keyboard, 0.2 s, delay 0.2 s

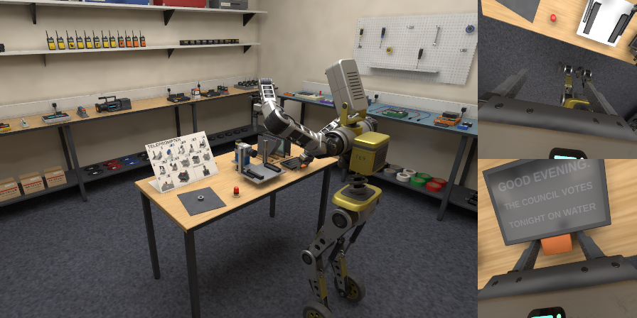R 432 855 1844, -20 94 28, 80 -1 60, 74. L 123 437 1422, 0 100 0, 73 0 68, 110. Base. Camera 874, 0 39 92, 100 1 0

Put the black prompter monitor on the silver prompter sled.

-
